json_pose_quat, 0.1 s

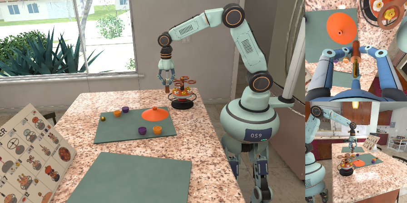R -76 -497 1129, 0 0 -100, 45 89 0, 18, tips 0 -17 145, 15 8 145, -15 7 145. Base. Camera 1160 -528 1590, -91 -4 -42, -2 100 -6
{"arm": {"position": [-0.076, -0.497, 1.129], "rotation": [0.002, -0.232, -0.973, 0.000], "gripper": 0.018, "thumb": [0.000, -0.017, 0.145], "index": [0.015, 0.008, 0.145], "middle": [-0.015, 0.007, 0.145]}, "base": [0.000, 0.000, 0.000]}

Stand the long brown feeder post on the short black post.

{"arm": {"position": [-0.097, -0.481, 1.149], "rotation": [0.002, -0.258, -0.966, 0.000], "gripper": 0.003, "thumb": [0.000, -0.005, 0.139], "index": [-0.002, -0.001, 0.135], "middle": [0.002, -0.002, 0.136]}}
